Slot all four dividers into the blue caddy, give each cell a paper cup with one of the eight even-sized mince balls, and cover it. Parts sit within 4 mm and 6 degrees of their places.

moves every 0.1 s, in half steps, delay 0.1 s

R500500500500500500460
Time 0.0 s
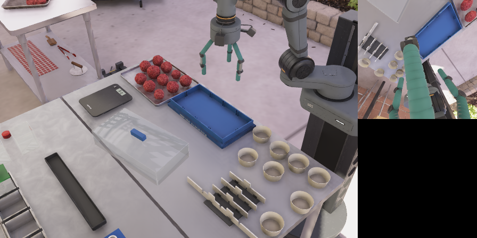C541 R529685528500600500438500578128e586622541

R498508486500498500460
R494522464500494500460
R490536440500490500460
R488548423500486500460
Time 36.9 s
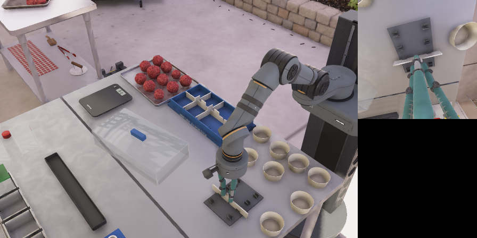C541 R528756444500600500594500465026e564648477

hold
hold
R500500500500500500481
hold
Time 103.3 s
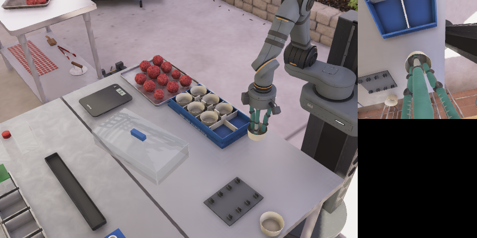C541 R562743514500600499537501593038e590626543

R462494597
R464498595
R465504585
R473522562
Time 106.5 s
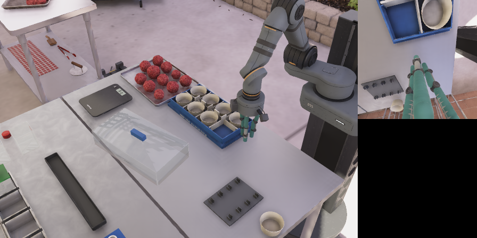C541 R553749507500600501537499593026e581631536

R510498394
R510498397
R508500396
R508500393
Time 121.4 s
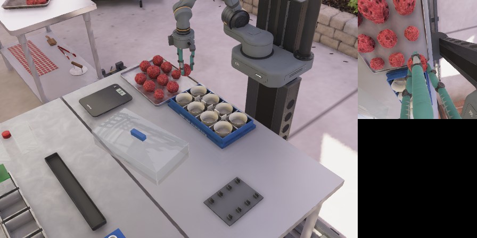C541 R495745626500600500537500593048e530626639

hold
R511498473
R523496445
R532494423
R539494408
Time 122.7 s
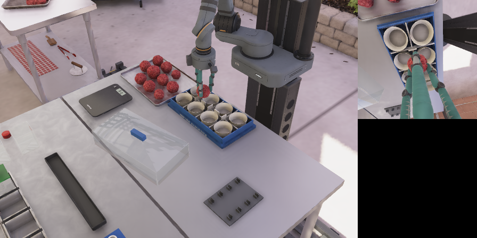C541 R515741574500600501537499593048e533626613

R542492399
R541492398
R541492401
R539494402
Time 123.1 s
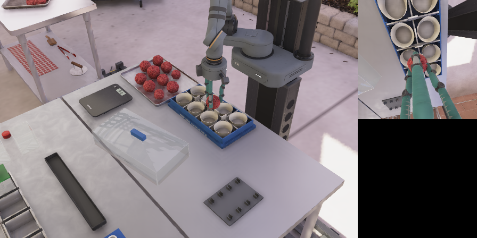C541 R525740550500600501537499593048e534630594

R536500410
R530508422
R521524450
R509538480
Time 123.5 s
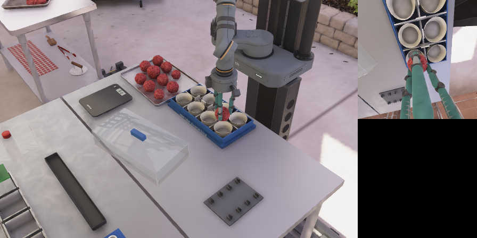C541 R531741534500600501537499593048e536633583

R502528496
hold
hold
hold
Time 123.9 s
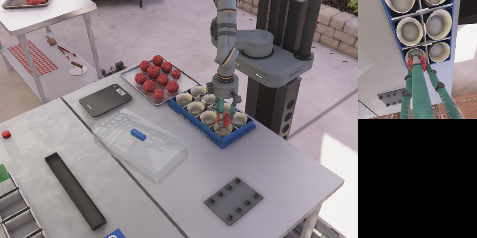C541 R532746532500600500537500593048e536636578

R499514499
R499530499
R499536499
R499532496
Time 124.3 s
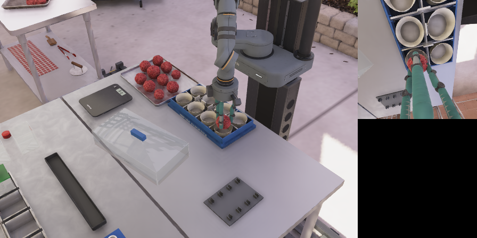C541 R532750532500600500537500593048e536637577

R499520499
hold
hold
hold
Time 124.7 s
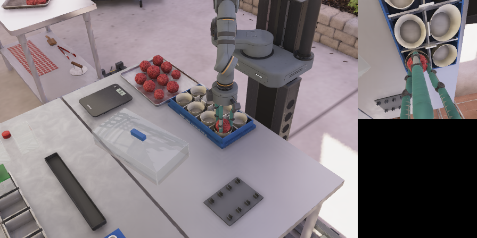C541 R531754532500600500537500593048e535640574

R500500500500500500518
hold
hold
R500498500
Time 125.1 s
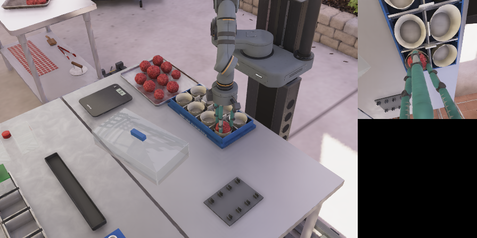C541 R531754532500600500537500593057e535640574

hold
hold
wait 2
R500472500
R499444501
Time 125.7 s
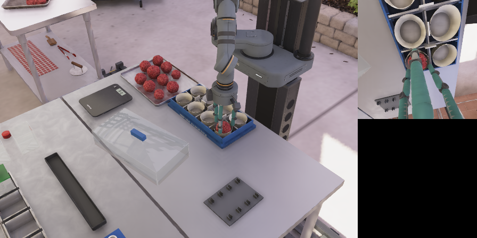C541 R531753532500600500537500593066e535640574

R488428517500502500500
R476430539500506500503
R459458564500510500500
R446488585503512500500
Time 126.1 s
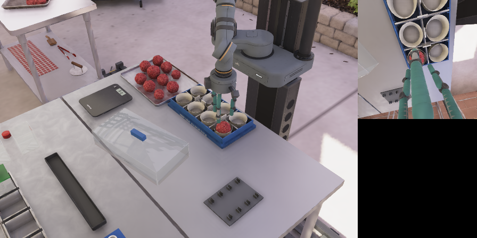C541 R529739536500600499539501592067e535632584

R440504590503514500500e484492568
R440506590500514500500
R441504592500512500500
R441504589503512500500
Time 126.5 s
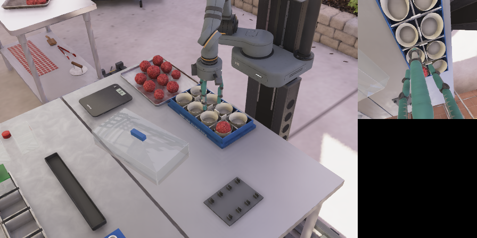C541 R516738555500600499548501588069e531629600

R441506589503514500500
R440506590500514500500
R441504592500514500500
R440504590501514501500
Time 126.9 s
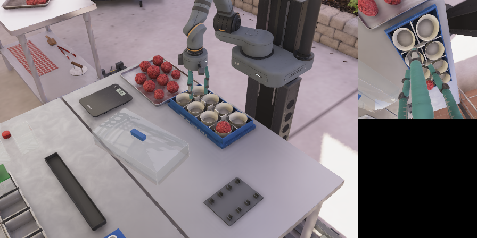C541 R504740575500600499556500583069e528627612

R441504589501512501500
R441504589501512501500
R440504590503514500500
R441506589503514500500
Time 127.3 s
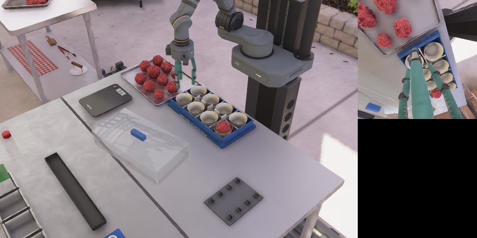C541 R491740595500600499564501577069e525627623

R446512579501512501500
R456520567501510501500
R472534540501506501500e474522514
R490542515
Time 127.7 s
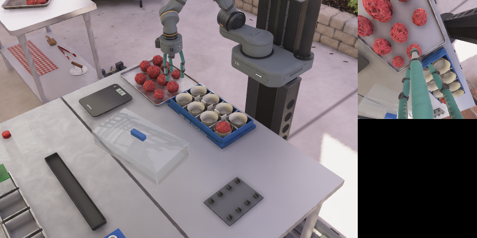C541 R480743613501600499571500571069e518629630

R499528501
hold
hold
hold
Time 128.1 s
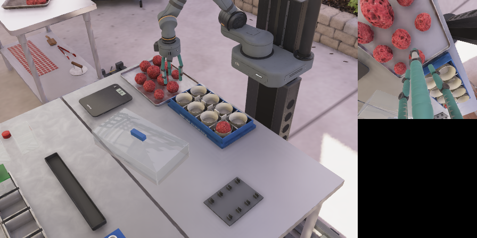C541 R478749615500600500571500570069e515633630

hold
hold
R500500497
hold
hold
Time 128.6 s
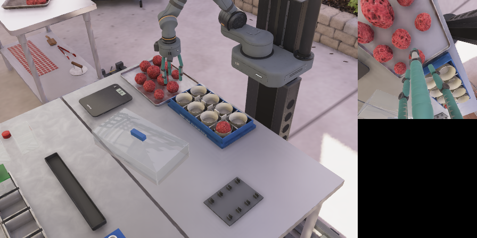C541 R478749615500600500571500570069e515633630

hold
R500516500
R499532499
R499542499
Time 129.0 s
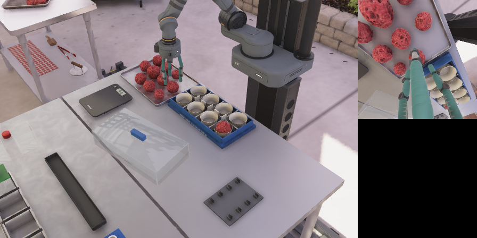C541 R478751614500600500571500570069e515633630

R500542497
R501538499
R500532500
R500520500
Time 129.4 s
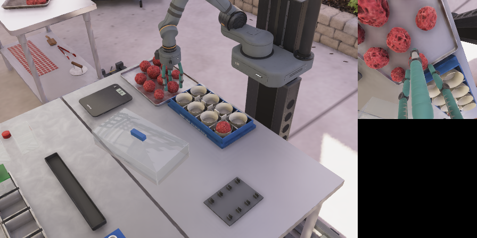C541 R478760614500600500571500570069e509638627

hold
hold
R500500500500500500479
R500500500
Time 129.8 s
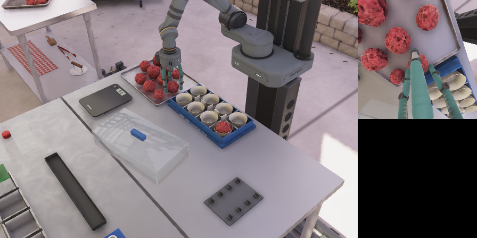C541 R478762614500600500571500570069e508639627

hold
hold
hold
R500500500500500500495
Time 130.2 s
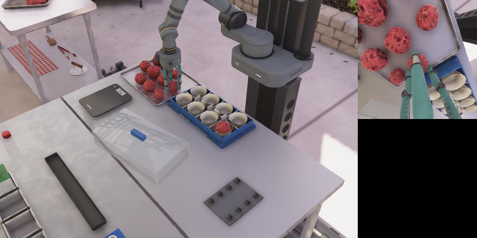C541 R478762614500600500571500570049e508639627

hold
hold
R500498500
R500484500
R500464500
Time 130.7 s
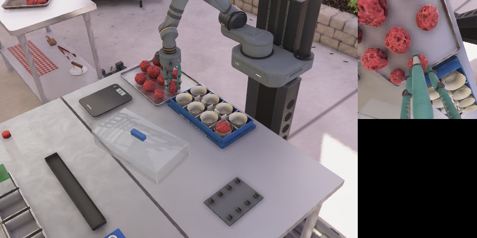C541 R478761614500600500571500570047e508639627

R500446500
R500436500
R499442499
R500458500
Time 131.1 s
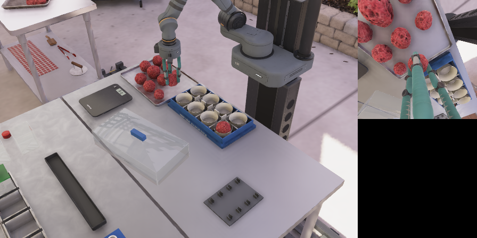C541 R478749614500600500571500570047e514633629

R500478500
hold
hold
hold
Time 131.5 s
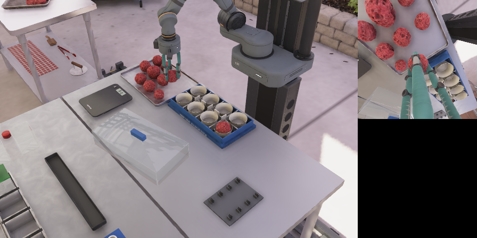C541 R478745614500600500571500570047e517631630

R520498481
R545496457500498500500
R565494438500494500500
R575492428500492500500
